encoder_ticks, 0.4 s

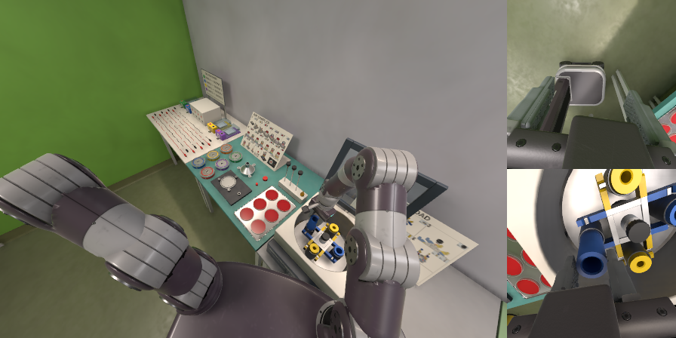R joints -4 47 -3 115 2 22 47, 440 -156 1011, -1 1 -100, -70 -71 0, 39. L joints 82 8 36 113 0 23 -2, 102 485 1067, 0 1 -100, 98 -18 0, 94. Torso joints 852. Base. Camera 19 22 1728, 66 18 -73, 26 -97 0
1997,2582,2014,3353,2067,2295,2587,39,2981,2135,2453,3334,2047,2312,2023,94,852,0,0,2048

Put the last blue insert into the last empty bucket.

1998,2641,2039,3322,2071,2241,2582,36,2981,2135,2453,3334,2047,2312,2023,94,852,0,0,2048
